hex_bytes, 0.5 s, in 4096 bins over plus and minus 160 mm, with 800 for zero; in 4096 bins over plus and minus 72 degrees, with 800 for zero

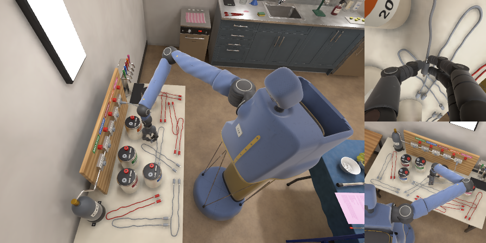R -180 1382 767, 4 100 -5, 94 -2 34, 9, tips 0 -16 176, 15 15 178, -15 17 178. Base. Camera 1460, 5 82 57, 100 -6 0

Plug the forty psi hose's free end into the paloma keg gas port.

7919CE58C7B36B0CAFFFF800800800800800800800800800800800800
